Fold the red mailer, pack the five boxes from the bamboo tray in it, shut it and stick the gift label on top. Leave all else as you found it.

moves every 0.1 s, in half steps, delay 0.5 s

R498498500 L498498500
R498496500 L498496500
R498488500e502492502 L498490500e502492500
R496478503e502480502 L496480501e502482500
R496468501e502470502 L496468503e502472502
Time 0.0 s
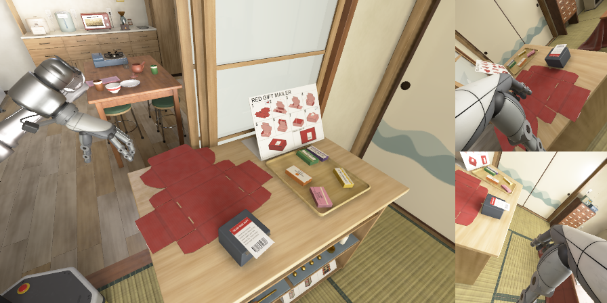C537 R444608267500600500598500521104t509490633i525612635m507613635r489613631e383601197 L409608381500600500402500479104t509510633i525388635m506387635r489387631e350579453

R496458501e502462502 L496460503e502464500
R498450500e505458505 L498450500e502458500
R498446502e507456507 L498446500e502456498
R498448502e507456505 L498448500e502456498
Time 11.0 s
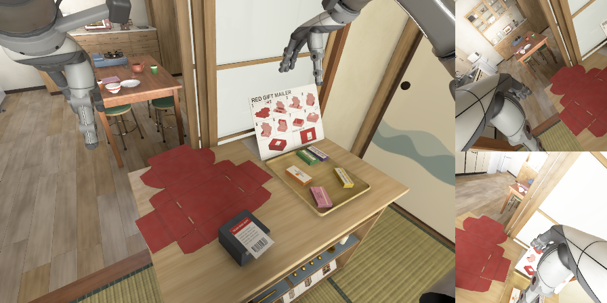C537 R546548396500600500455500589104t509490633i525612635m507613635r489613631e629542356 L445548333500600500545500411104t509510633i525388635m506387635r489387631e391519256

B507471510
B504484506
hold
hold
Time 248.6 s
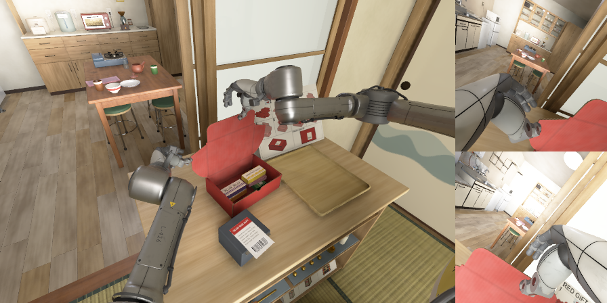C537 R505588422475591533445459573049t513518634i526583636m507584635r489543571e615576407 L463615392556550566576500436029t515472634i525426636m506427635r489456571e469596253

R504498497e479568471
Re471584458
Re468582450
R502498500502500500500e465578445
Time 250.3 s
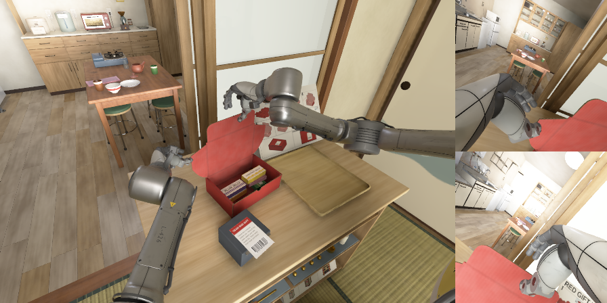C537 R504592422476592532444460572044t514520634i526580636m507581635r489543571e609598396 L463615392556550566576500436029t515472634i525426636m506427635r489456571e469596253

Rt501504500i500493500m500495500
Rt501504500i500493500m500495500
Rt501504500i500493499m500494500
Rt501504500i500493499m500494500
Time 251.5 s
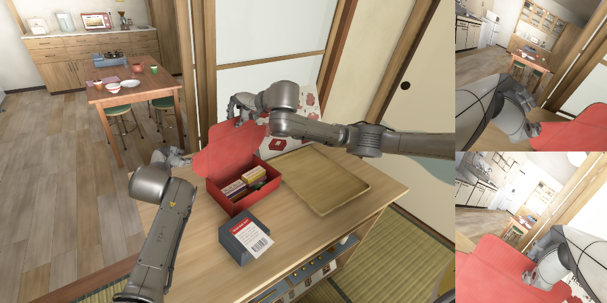C537 R505598422476592531444461573008t516535634i526556635m507561636r489543571e611601395 L463615392556550566576500436029t515472634i525426636m506427635r489456571e469596253

Rt502520492i497488495m499491494
Rt502520492r500500497
R504498497500500500500t502521492i496488495m499491496r500500497
Rt502520492r500500497
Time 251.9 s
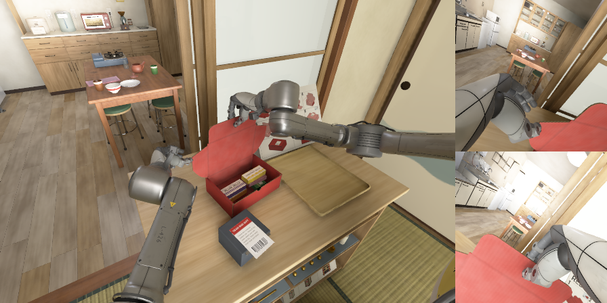C537 R505598422476592531444461573002t516538635i526556636m507556636r489543571e611601395 L463615392556550566576500436029t515472634i525426636m506427635r489456571e469596253

R505498495507500505500t501520492r500500497
R511502490519500515500t501520492r500501497
R518504483528500522500t501521492r500501497
R521506479530500524500t501521492r500501497
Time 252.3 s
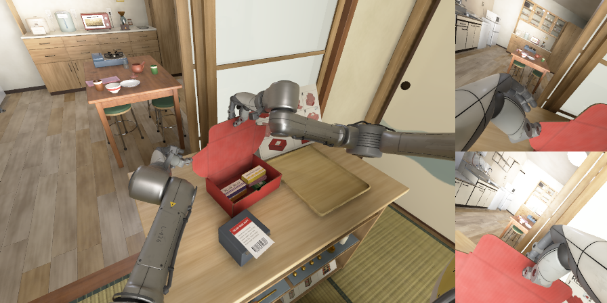C537 R505599422476592531444461573000t517540634i526554635m507555634r489543568e611601395 L463615392556550566576500436029t515472634i525426636m506427635r489456571e469596253

R519508479532500525500t501521492
R519510479532500525500t501521492m500492496r500501498e539540492
R521514477532500525500t501521492e539538490
R523516476532500525500t501521492i498487495r500502499e536540486
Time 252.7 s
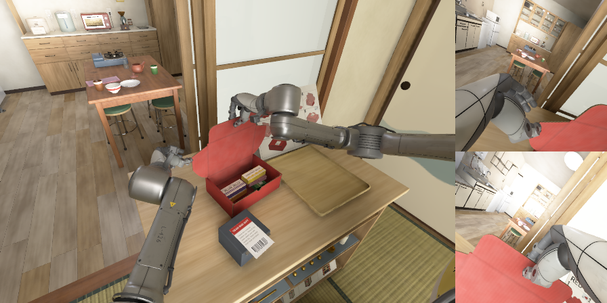C537 R505599421470588538446452569000t517540634i524554636m506554635r489544564e615606394 L463615392556550566576500436029t515472634i525426636m506427635r489456571e469596253

R522522474532500525500t500521492m499493496e536542484
R522528474532500525500t500521492e536538484
R521536477532500525500t500520492
R516542483532500523500t500520492
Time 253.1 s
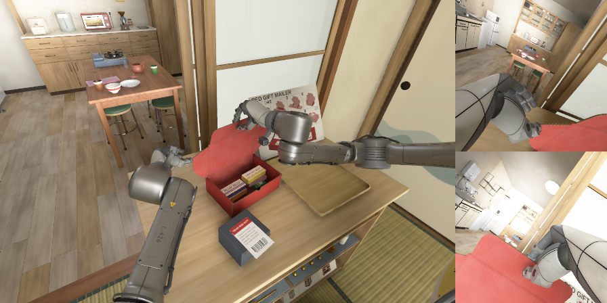C537 R508599417458574553455432558000t517539634i524555636m506554635r489544562e621613393 L463615392556550566576500436029t515472634i525426636m506427635r489456571e469596254

R509550493532500523500t500520493
R500554502530500524500t500518493m498491495
R494558511530500522500t500517493
R490556516527500520500t500518493i495486494
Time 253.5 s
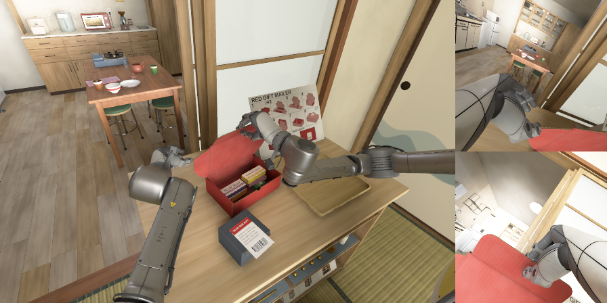C537 R512602412448552567469415542000t517540634i527555636m507554635r489546561e628621390 L464615391556550566576500436029t515472634i525426636m506427635r489456571e469596254

R492544513521500515500t500519493m500491496
Rt500520492i495488495
Rt500521492i494487495
R500510502497498496500t500521492
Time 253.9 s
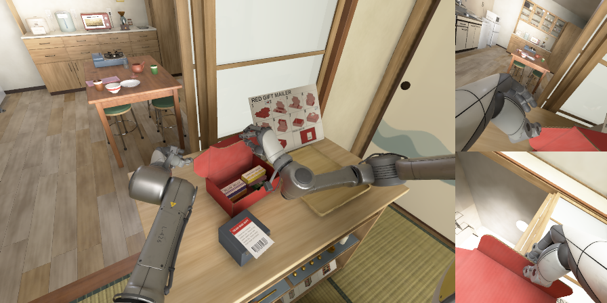C537 R514609410441526576485404521000t517541634i527555636m507556635r489546561e632626387 L464615391556550566576500436029t515472634i525426636m506427635r489456571e469596254

Rt500520492
Rt500520492
R502500500500500500500t500520492
Rt500520492i495486494
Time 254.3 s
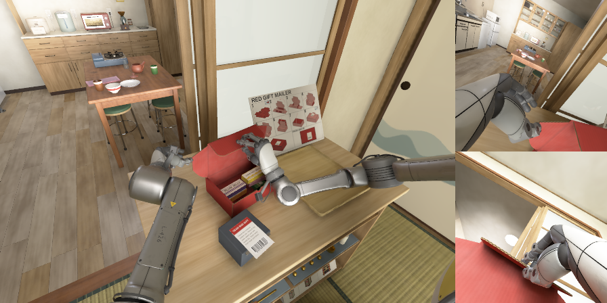C537 R512615412439507579497400506000t517539634i528555636m507556635r489546561e629626386 L464615391556550566576500436029t515472634i525426636m506427635r489456571e469596254

Rt500520492
Rt500520492m499491496
R502498500500500500500t500520492
Rt500520493i494486494
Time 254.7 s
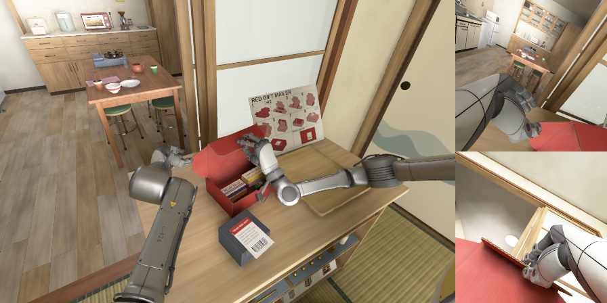C537 R512615412439507579497400506000t517539634i527555636m507556636r489546561e629625386 L464615391556550566576500436029t515472634i525426636m506427635r489456571e469596254

Rt500520493m499492496
Rt500520492
Rt500520492
R502498500500500500500t500520492
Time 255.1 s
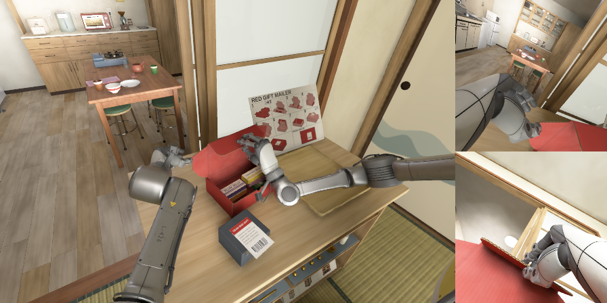C537 R512614412438505579498400505000t517540634i527555636m507556635r489546561e629625386 L464615392556550566576500436029t515472634i525426636m506427635r489456571e469596254

Rt500520492
Rt499519492
Rt499519492
Rt499517493m500493496
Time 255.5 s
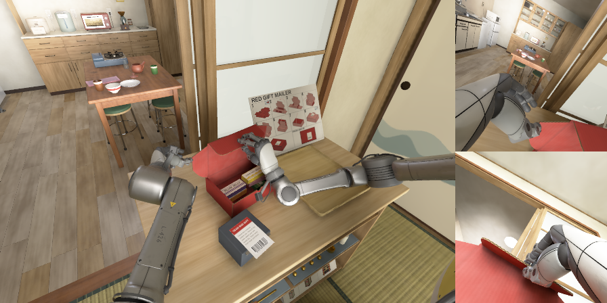C537 R512614412438505579498400505000t517540634i524555636m506555635r489546561e629625386 L463615392556550566576500436029t515472634i525426636m506427635r489456571e469596254

R502506502498500498500t499508498i500494498m500497499
R501514504495502495500t500500501i500501500m500501500
R501516504495502495500t500499500
Ri499500500
R502504502498500498500t500499499i499499499m500499499
R502502502t500498500i499500499m500500499
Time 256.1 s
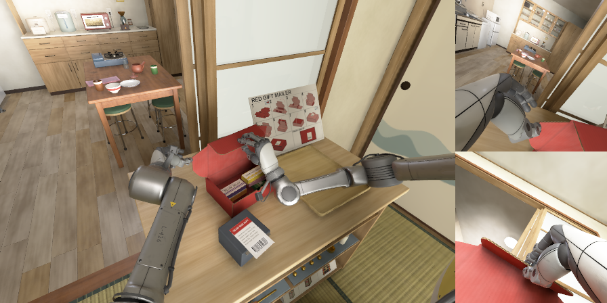C537 R512614412438505578498400504000t517540634i523555636m506555635r489546561e629625386 L463615392556550566576500436029t515472634i525426636m506427635r489456571e469596254

Rt499495500i499506500m499504499r500499502
R502502502t499492501i500511498m500510499r500498505
Rt498489500i501509496m500514498r500499506
Rt498491500i502514496m501514498r500499506
